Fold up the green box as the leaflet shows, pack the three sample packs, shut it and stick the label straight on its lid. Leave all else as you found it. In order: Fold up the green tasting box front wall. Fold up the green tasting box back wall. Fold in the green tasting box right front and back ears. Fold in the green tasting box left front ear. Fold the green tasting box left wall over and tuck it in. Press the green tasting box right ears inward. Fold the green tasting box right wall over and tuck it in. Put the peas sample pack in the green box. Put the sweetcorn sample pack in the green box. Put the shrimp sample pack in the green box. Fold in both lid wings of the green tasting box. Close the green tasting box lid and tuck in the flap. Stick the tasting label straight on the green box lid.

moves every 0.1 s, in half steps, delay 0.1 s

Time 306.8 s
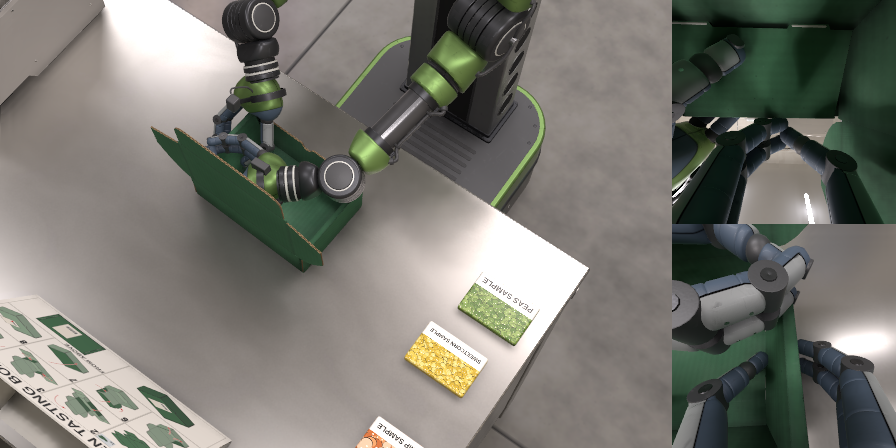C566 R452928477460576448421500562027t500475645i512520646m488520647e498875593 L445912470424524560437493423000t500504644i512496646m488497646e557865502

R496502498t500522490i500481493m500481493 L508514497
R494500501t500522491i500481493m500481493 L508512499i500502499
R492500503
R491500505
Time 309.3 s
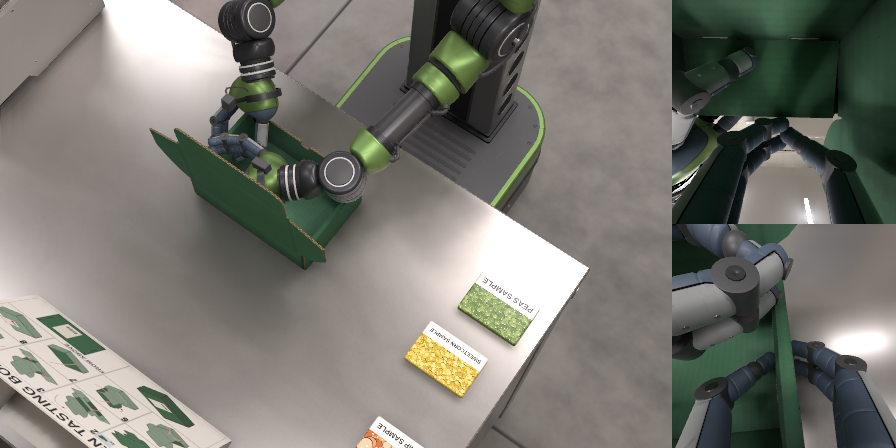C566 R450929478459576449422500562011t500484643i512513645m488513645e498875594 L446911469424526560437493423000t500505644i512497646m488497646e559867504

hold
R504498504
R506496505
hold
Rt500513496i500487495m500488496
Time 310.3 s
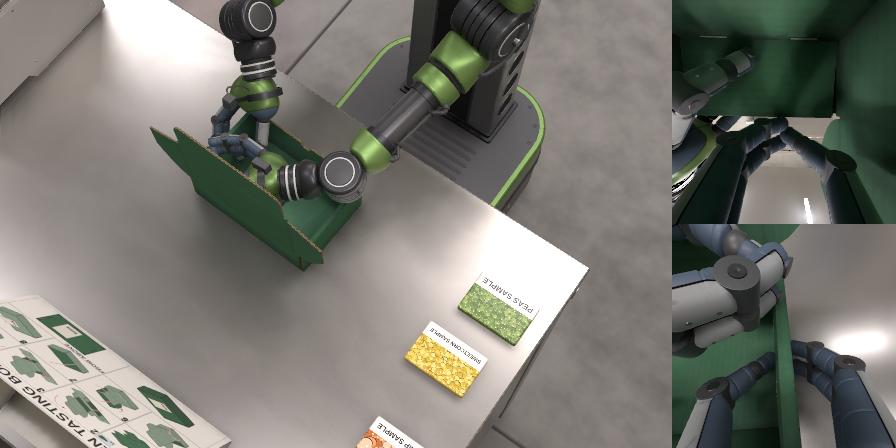C566 R451929478459576449422500562010t500485644i512512645m488512645e498875594 L446911469424526560437493423000t500505644i512496646m488497646e559867504

R502496502495500493500 L497494510500498500500
R502496504491500489500 L497492510
R502496502491500489500t500517493i500483492m500485494 L497490508
hold
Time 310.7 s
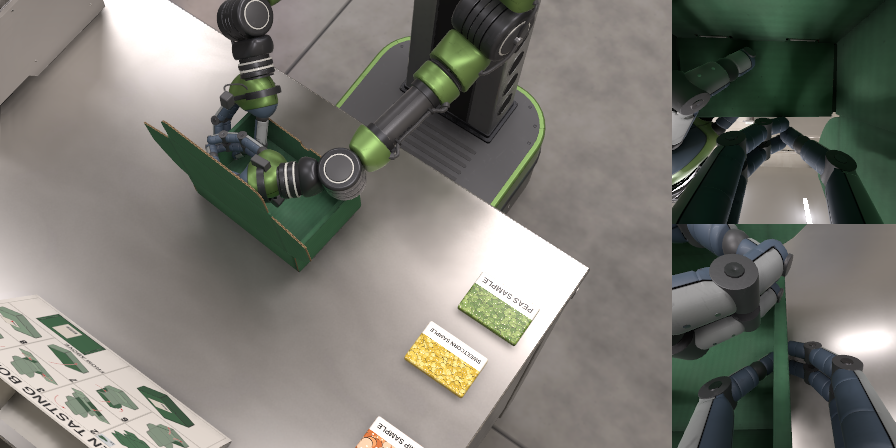C566 R451928478462576446422505562003t500488642i512510644m488509644e498875595 L446911470424526559437494422000t500505644i512497646m488497646e560867505

R500498502t500512496i500488495m500490496
Rt500513495
R500498502498500500500t500515493i500488494m500488495
Rt500518491i500486493m500486494
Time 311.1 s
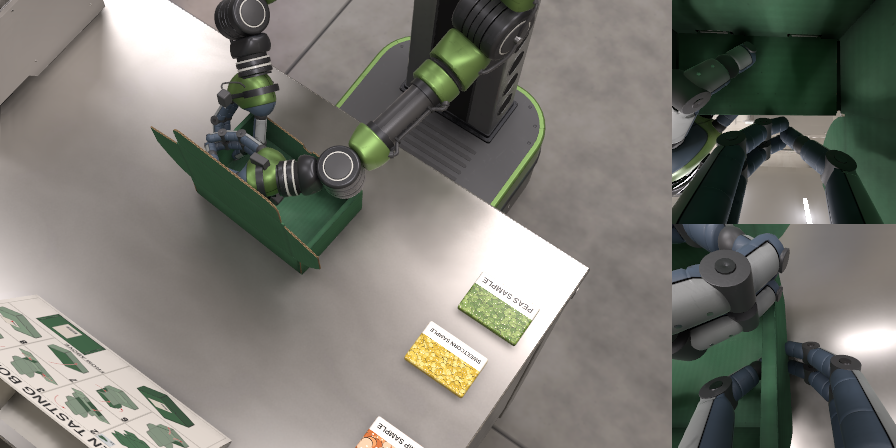C566 R451928478464575445422508562004t500487644i512508644m488509645e498875595 L445910470424526559438494422000t500505644i512496646m488497646e560867505

hold
Rt500519491i500485493m500485494
hold
hold
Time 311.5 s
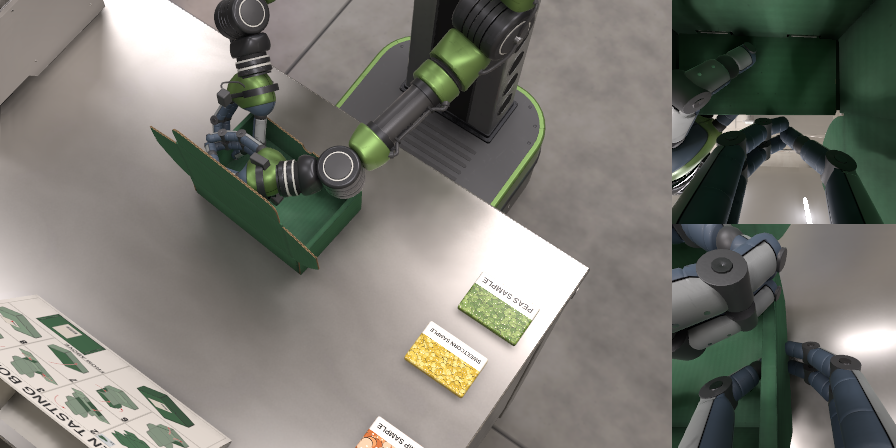C566 R451928478464575445422508562003t500488643i512508644m488509645e499875595 L445910470424526559438493422000t500505644i512496646m488497646e560867505

R504500500502500502500 L504510500500504500500
R504502500504500504500t500515493i500488494m500489495 L506518499500508500500
R504504500505498507500t500512495i500490495m500491496 L506524499
R502504500505498509500t500508497i500492497m500493497 L506524499
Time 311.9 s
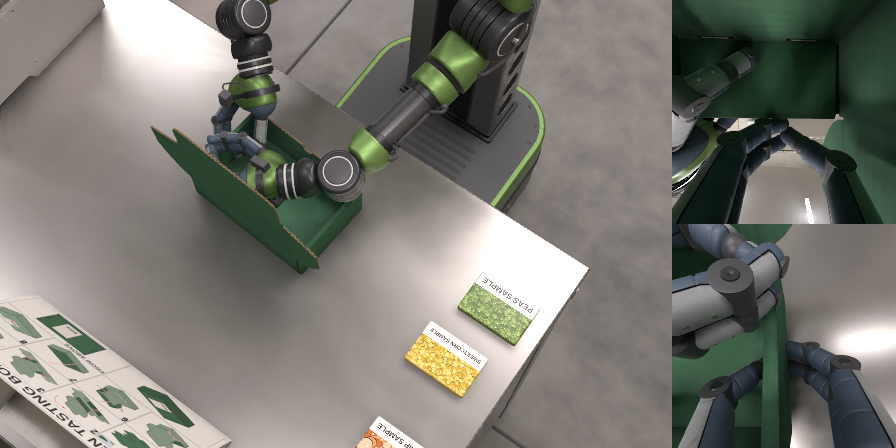C566 R451929478463575446422506562004t500487643i512508644m488509645e498875595 L446911470425526561436493424000t500505644i512496646m488497646e559866504

R502506500505500509500t500505499i500494498m500496499 L506526501
R502508500505500507500t500504499i500496499m500497500 L508530501
R500510500m500498500 L506530501
R500510498t500505498m500497499
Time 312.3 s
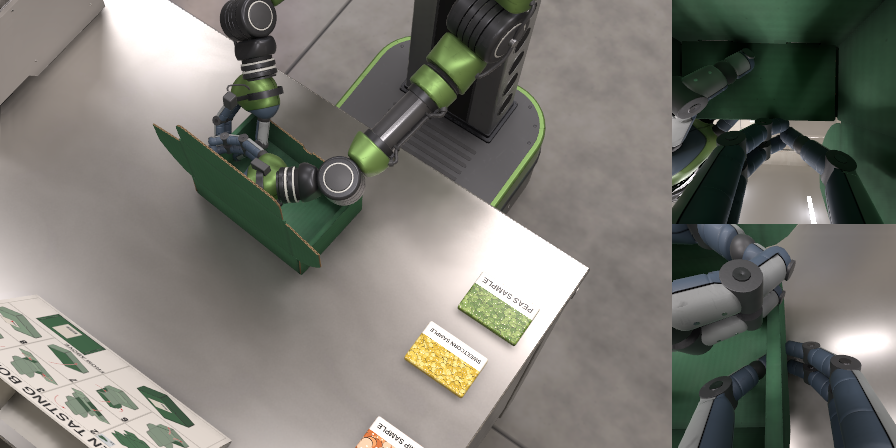C566 R451929479459575448422501562005t500486644i512509645m488509645e498875594 L446912470425524562435493424000t500505644i512497646m488497646e557865501

R500510498502500500500t500506498i500494498m500496498
Rt500507497
hold
Rt500507498i500493498m500495499
Ri500493497m500495498
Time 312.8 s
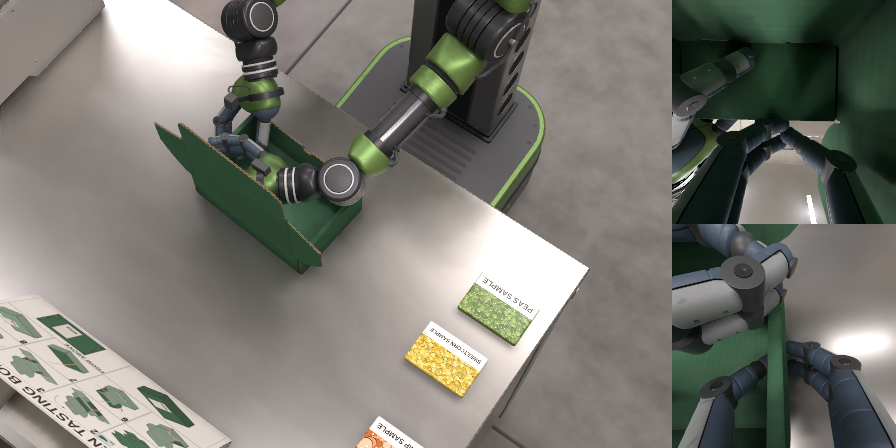C566 R451929478459575448422500562005t500487644i512509645m488509645e498875594 L446912470425524562435493424000t500505644i512497646m488497646e556865501

hold
R498502498500500500500
hold
hold
hold
R498502498
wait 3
R500506498t500505498i500495498m500497499 L504518502498500498500
R500508498502500498500t500501500i500499500m500499500 L504508502
Rt500499500i500501500m500501500 L504498502
R502508498t500497500i500502500m500502500 L510488503500500500500
Rt500496500i500503500m500504500 L527476497
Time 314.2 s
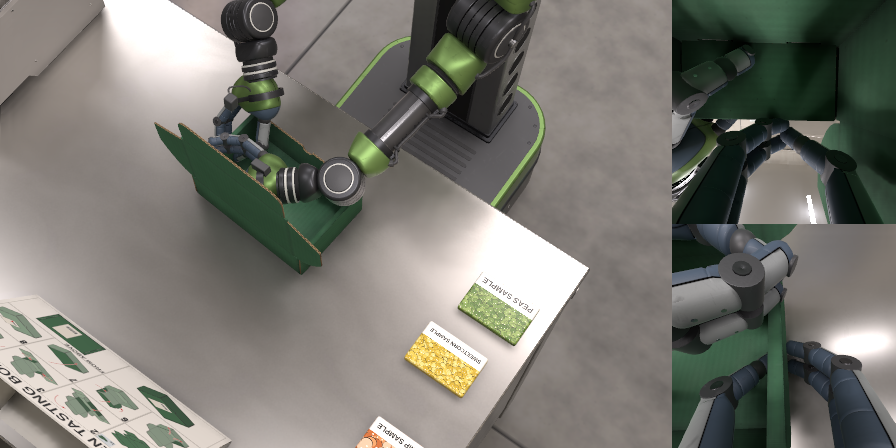C566 R451930478459575448422500562006t500486645i512510645m488510646e498875594 L446912470425524562435493424000t500505644i512497646m488497646e557865502

Rt500495500i500505500m500506500 L547466489
Rt500493501i500508501m500511501 L571458478
R506494505t500496501i500508501m500512502 L586456469
R512466515m500512502 L586460465
